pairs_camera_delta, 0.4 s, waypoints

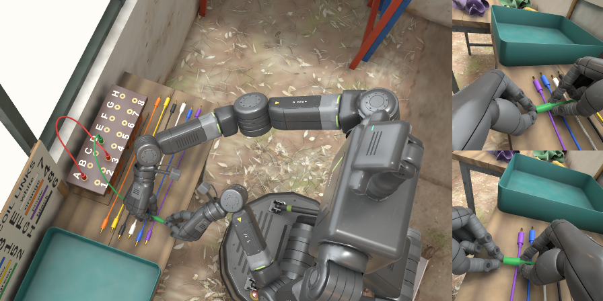R -217 193 1499, 19 56 80, -52 75 -40, 0, tips 14 34 125, 17 51 126, 7 45 66, -10 42 58, -22 41 53. L -169 212 1504, -77 -3 64, 32 -88 35, 0, tips 15 -37 123, 19 -49 125, 7 -44 68, -10 -41 61, -21 -40 55. Base. Camera 1509, 10 -34 -94

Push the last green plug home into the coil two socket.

R: position x=+0 y=+0 z=+0 grip=+1 thumb thumb_x=+2 thumb_y=+10 thumb_z=-3 index index_x=+2 index_y=-9 index_z=-3 middle middle_x=+0 middle_y=+0 middle_z=+0 ring ring_x=-1 ring_y=+1 ring_z=-1 little little_x=+0 little_y=+1 little_z=-1 | L: position x=+0 y=+1 z=+1 rotation rx=-0.1 ry=+0.1 rz=+0.0 grip=+1 thumb thumb_x=+0 thumb_y=-4 thumb_z=-1 index index_x=+0 index_y=-3 index_z=+0 middle middle_x=+0 middle_y=+0 middle_z=+1 ring ring_x=+0 ring_y=+0 ring_z=+0 little little_x=+0 little_y=+0 little_z=+0 | base forward=+0 left=+0 turn_left=+0.0
